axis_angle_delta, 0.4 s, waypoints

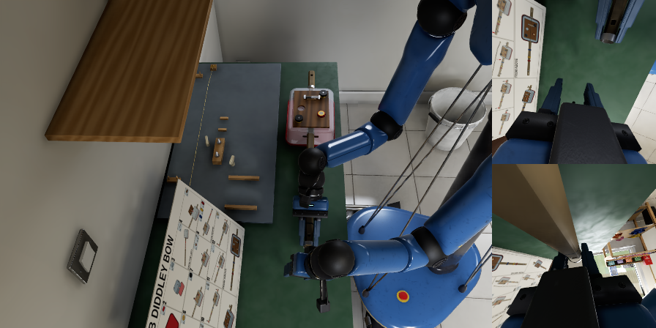R 488 127 53, 18 68 -71, -96 26 0, 29. L 547 233 108, 27 -29 -92, -92 20 -34, 44. Base. Camera 666 637 1142, -4 -60 -80, -98 16 -8

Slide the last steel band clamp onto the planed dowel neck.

right position: -0.3 -1.0 -0.1; rotation: -0.42 0.87 0.25 0.1; gripper: 2.5
left position: 0.0 0.0 0.0
base: 0.0 0.0 0.0
